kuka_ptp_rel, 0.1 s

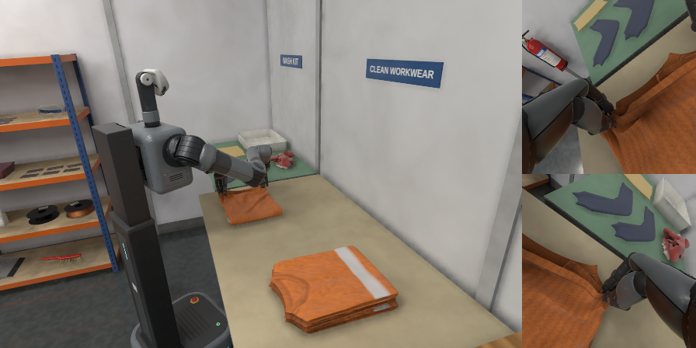R joints 52 24 -55 77 57 -68 -6, 610 1 50, -12 -22 -97, 50 83 -25, 0, tips 14 38 123, 24 48 124, 6 50 126, -13 48 121. L joints 40 40 -74 124 35 -115 149, 413 87 53, -7 -14 -99, -41 -90 16, 0, tips 15 -37 124, 24 -53 125, 6 -52 126, -13 -48 121. Torso joints 686. Base. Camera -460 -1245 791, 60 70 -38, 74 -67 -6

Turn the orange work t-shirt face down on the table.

R: PTP_REL {A1 -0.48, A2 0.74, A3 0.55, A4 1.23, A5 0.23, A6 0.22, A7 -0.22}
L: PTP_REL {A1 0.84, A2 0.41, A3 -0.28, A4 0.57, A5 1.00, A6 -0.06, A7 0.64}
SET_torso({t1 -1.4})
